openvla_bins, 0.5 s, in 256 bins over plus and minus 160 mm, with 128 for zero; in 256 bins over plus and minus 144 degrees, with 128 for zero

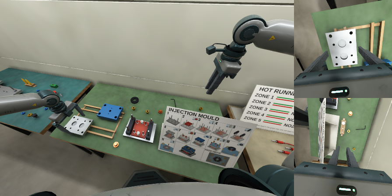R 320 -44 505, 0 67 74, 24 -72 65, 28. L -493 175 683, 0 67 74, 24 -72 65, 128. Base. Camera 1543, 0 -67 -74

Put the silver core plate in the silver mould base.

128 128 128 128 128 128 56 128 140 141 128 128 128 255 128 128 128
